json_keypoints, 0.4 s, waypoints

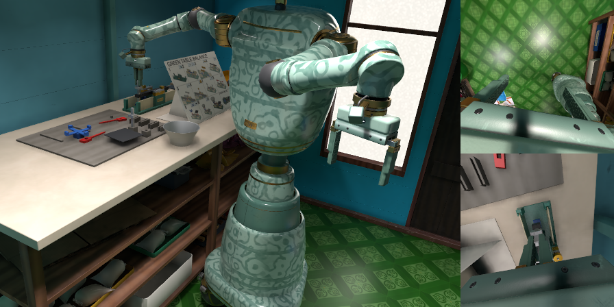R 159 -732 134, 0 0 -100, 34 -94 0, 9. L 410 554 269, 0 0 -100, 0 -100 0, 110. Base. Camera 1126 918 603, -64 -66 -39, -74 67 7
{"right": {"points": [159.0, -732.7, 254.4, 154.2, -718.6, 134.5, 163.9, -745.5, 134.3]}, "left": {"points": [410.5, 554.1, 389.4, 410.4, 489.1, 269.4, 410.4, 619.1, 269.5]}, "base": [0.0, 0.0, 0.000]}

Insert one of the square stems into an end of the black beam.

{"right": {"points": [159.2, -732.0, 244.4, 156.0, -722.1, 124.5, 162.8, -740.9, 124.4]}, "left": {"points": [410.4, 554.3, 389.3, 410.3, 489.4, 269.3, 410.3, 619.4, 269.4]}, "base": [0.2, 0.0, 0.000]}
